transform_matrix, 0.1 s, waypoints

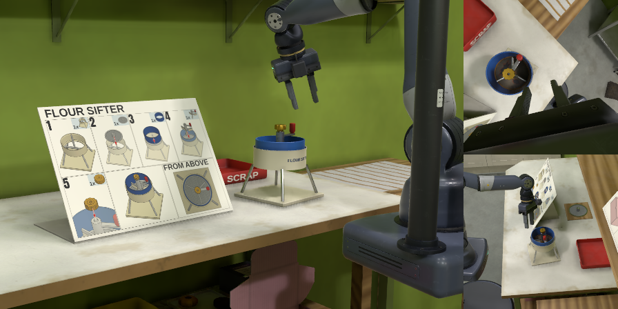R 448 69 259, 7 -36 -93, -39 -87 31, 42. Base. Camera -968 1071 408, 86 -48 -16, -49 -87 1
matrix: 0.919 -0.389 0.065 0.448 -0.342 -0.868 -0.360 0.069 0.197 0.309 -0.931 0.259; gripper: 0.042
base: 0.000 0.000 0.000

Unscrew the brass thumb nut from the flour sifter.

matrix: 0.812 -0.579 0.081 0.456 -0.538 -0.794 -0.282 0.075 0.227 0.185 -0.956 0.261
base: 0.000 0.001 0.000
